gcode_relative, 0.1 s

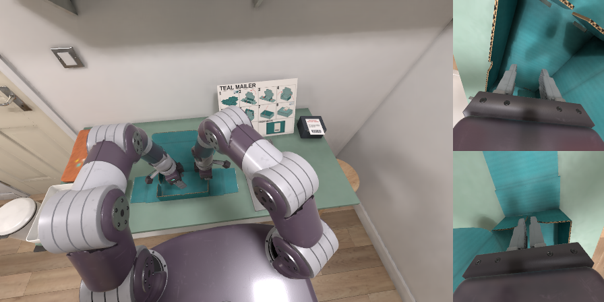R 432 2 69, 9 -1 -100, -99 8 -9, 12. L 433 122 59, 0 -22 -97, 98 20 -4, 47. Base. Head -10 54. Camera 13 -12 839, 57 -10 -81, -17 -98 0

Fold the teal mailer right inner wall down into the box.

T1 G91 G1 X0.0 Y0.0 Z0.0 A0.0 B0.0 C0.0 S12.7
T2 G91 G1 X-0.6 Y9.9 Z6.0 A1.8 B-0.5 C7.2 S43.3
